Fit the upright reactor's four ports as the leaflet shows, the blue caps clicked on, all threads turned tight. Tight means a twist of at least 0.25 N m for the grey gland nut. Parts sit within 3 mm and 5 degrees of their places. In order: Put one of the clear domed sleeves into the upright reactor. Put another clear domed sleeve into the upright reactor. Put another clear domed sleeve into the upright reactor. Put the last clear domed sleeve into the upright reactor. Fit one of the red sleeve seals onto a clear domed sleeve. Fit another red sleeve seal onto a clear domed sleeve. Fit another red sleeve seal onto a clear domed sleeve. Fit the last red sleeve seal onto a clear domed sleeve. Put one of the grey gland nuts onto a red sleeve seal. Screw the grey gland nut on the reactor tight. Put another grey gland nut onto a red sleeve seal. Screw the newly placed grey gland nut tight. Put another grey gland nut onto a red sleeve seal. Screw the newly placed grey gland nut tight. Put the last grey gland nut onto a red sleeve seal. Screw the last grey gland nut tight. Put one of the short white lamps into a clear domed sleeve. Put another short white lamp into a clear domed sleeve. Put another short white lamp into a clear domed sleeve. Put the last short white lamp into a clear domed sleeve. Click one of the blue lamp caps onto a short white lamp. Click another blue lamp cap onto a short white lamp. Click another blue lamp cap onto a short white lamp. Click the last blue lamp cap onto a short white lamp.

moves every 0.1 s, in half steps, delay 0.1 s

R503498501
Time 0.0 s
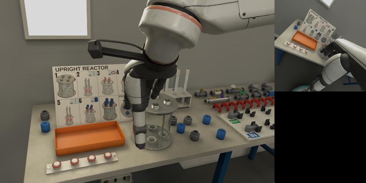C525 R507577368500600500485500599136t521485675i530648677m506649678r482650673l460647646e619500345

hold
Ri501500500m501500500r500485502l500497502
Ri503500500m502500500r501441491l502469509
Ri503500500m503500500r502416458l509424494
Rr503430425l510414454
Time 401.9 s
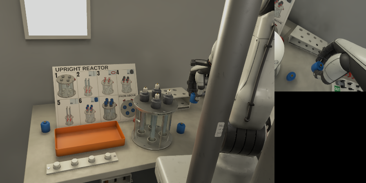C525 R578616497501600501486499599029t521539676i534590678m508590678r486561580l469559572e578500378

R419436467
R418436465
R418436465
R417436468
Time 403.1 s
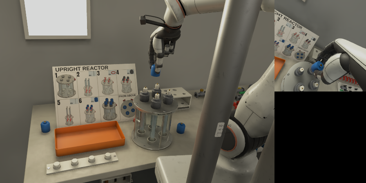C525 R524579474501600501486499599029t521539676i534590678m508590678r486561580l469559572e593504358

R474552488
R490546494
R498526496
hold
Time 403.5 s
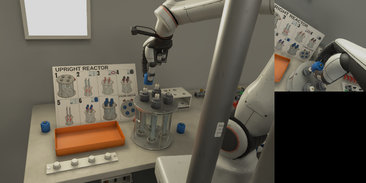C525 R521588473501600500486500599029t521539676i534590678m508590678r486561580l469559572e593503361

hold
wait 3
R503500501
hold
R503500501
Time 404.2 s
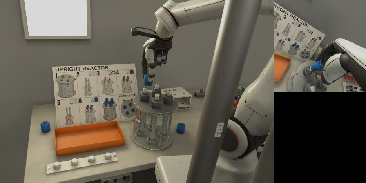C525 R521588473500600500486500599029t521539676i534590678m508590678r486561580l469559572e593503361

hold
hold
R492510493
R485522487
R488532490
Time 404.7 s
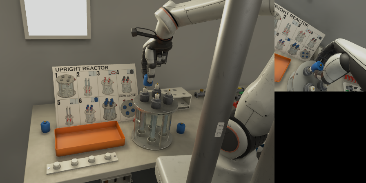C525 R520589472500600500486500599029t521539676i534590678m508590678r486561580l469559572e593503361

R496534496
R499532498
R502526499
R502514499
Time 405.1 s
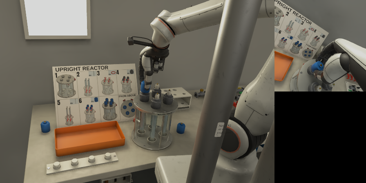C525 R518597471500600500486500599029t521539676i534590678m508590677r486561580l469559572e591503364

hold
hold
R502510499
R502520499
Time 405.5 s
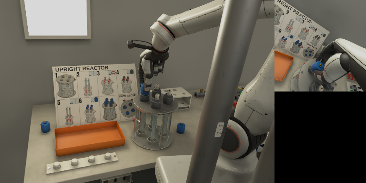C525 R518598471500600500486500599029t521539676i534590678m508590677r486561580l469559572e591503364

R502528499
R502534499
R504534498
Ri497481494m500480493
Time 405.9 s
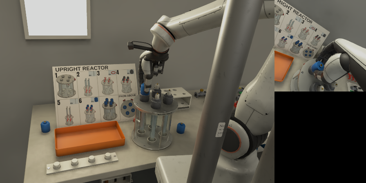C525 R518599471499600501485499599029t521539676i533589677m508589676r486561580l469559572e591502364

hold
hold
R503522496
R503512496
R504504498
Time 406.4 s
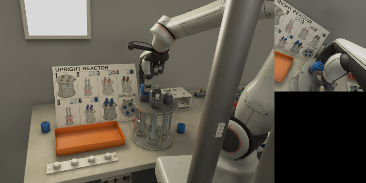C525 R518599471500600501486499599029t521539676i533589677m508589677r486561580l469559572e591503364

R502496499
R501496497
hold
hold
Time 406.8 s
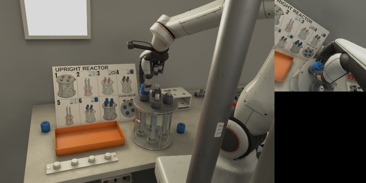C525 R518599471500600501486499599029t522539676i534590678m509590678r486561580l469559572e591503364

R502496499498498501500t502522494i499490497m500489496
Rt500499500i500499500m500499500
R502496499498498501500i500501500m500501500
R501498497498496501500t500499500i499502500m500502500
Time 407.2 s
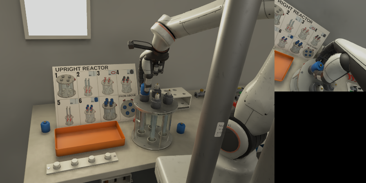C525 R518599471500600500484500599033t522537677i534591678m508591678r486561580l469559572e591503364

Rt500499500i499502500m500502500
Rt500498500i500502500m500502500
Rt500495500i500506500m500507500r500497504l501498505
Rt500497500i500507500m500508500r500495505l500498504
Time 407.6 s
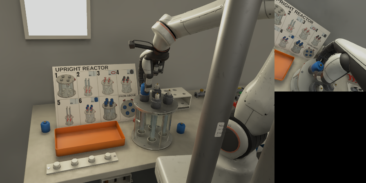C525 R518599471500600500483500599037t522535677i534594678m508594678r486561580l469559572e591503363

Ri500504500m500506500r500498508l501497508
R503496501i500502500r500499505l500499504
R504478500500498500500t500497500i500503500m500503500r500500504
R507458501500496500500r500500503l500500502
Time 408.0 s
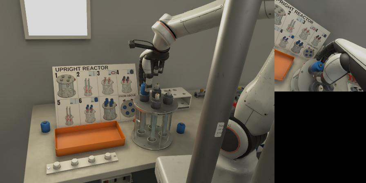C525 R518598471500600500483500599046t522533677i534600678m508601678r486557588l469556580e591503363

R521442501500494500500i500503500r500500503
R539440503500492500500r500500503l501500502
R566462503500490500500r500500503l501500502
R585492505499490498500r500500503l501500502
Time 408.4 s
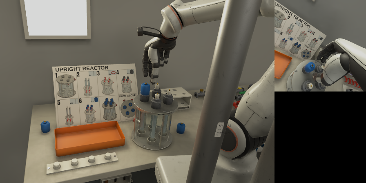C525 R524586472499600500478500597052t522530677i534603678m509604678r486557592l469556582e594505357

R594522505499492498500l500500502
R594538505500492500500l500499502
R594544505502492499500
R594546505501494497500
